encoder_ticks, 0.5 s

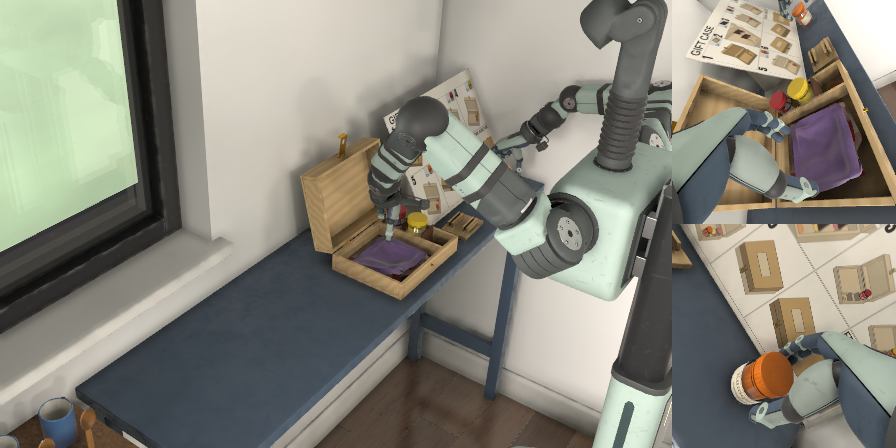R joints 144 86 21 93 36 -8 -95, 466 -475 60, 1 2 -100, 97 25 2, 63, tips 12 2 104, 20 77 105, 5 76 105, -9 34 55. L joints 136 17 23 112 -4 -9 -59, 478 62 136, -1 1 -100, -48 88 1, 60, tips 13 -2 105, 20 -75 105, 6 -75 105, -9 -34 55. Torso joints 711. Base. Camera -331 1379 1119, 50 -68 -54, -80 -60 2
3682,3023,2283,3110,2460,1955,968,63,12,2,104,20,77,105,5,76,105,-9,34,55,3591,2238,2308,3322,2005,1947,1375,60,13,-2,105,20,-75,105,6,-75,105,-9,-34,55,711,0,0,2048

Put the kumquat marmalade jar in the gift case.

3685,3025,2284,3115,2463,1958,969,58,13,5,104,20,73,105,5,72,105,-9,34,55,3591,2238,2308,3322,2005,1947,1376,61,13,-2,105,20,-75,105,6,-75,105,-9,-34,55,711,0,0,2048
